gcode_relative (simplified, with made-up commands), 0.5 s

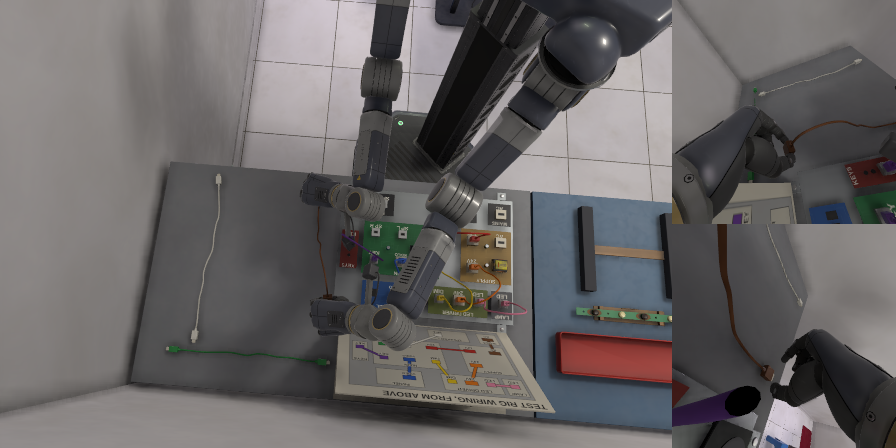R 475 -6 41, -32 -34 -88, 72 -69 1, 22, tips 15 21 124, 15 74 126, 6 44 74, -10 40 66, -21 39 60. L 639 235 140, -16 -25 -95, -83 56 -1, 8, tips 15 -30 124, 15 -62 126, 6 -44 65, -10 -41 58, -21 -41 53. Base. Camera 685 309 1206, -16 -18 -97, -77 63 1

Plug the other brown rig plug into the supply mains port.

T1 G91 G1 X-2.1 Y1.3 Z-18.3 A0.2 B0.5 C0.4 S14.7
T1 M100 (thumb) 0.2 5.0 0.0
T1 M100 (index) 0.1 -6.7 0.4
T2 G91 G1 X0.0 Y0.0 Z0.0 A0.0 B0.0 C0.0 S0.0
